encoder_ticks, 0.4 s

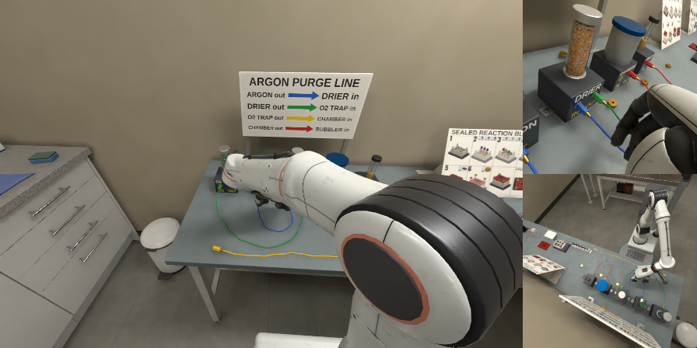R joints -32 6 114 -66 75 109, 568 143 932, 24 8 -97, 34 -94 1, 24, tips 24 35 155, 24 99 157, 9 62 105, -14 58 92, -31 57 82. Torso joints 412. Base. Camera 27 162 1491, 79 4 -62, 6 -100 0
1681,2114,3350,1292,2897,3287,24,24,35,155,24,99,157,9,62,105,-14,58,92,-31,57,82,412,0,0,2048

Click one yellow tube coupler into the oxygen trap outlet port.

1583,2016,3463,1301,2807,3263,24,24,34,155,24,98,157,9,62,105,-14,58,94,-30,56,84,412,0,0,2048
